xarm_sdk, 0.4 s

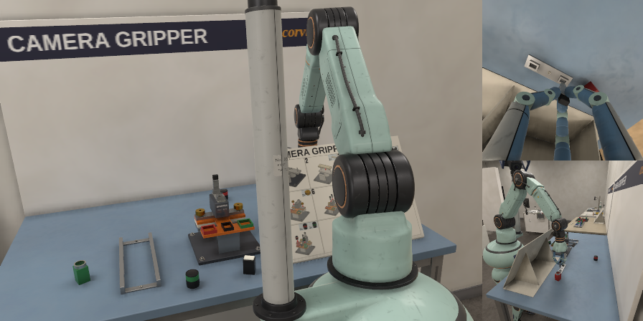R 481 -112 78, 0 -1 -100, -1 -100 1, 8, tips 0 -12 146, 11 6 147, -10 5 147. Base. Camera -625 420 574, 92 -26 -30, -29 -96 -4
arm.set_servo_cartesian([481.4, -111.7, 77.8, 179.7, 0.1, -0.7])
arm.set_gripper_position(46)
arm.move_thumb(0.0, -11.9, 146.0)
arm.move_index(11.1, 5.9, 146.6)
arm.move_middle(-9.9, 4.8, 146.8)
base.move(0.0, 0.0, 0.0)

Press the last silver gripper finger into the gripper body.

arm.set_servo_cartesian([481.3, -111.7, 83.2, 179.7, 0.2, -0.7])
arm.set_gripper_position(0)
arm.move_thumb(0.0, -3.8, 141.8)
arm.move_index(-2.9, -0.2, 139.6)
arm.move_middle(4.1, -1.2, 138.8)
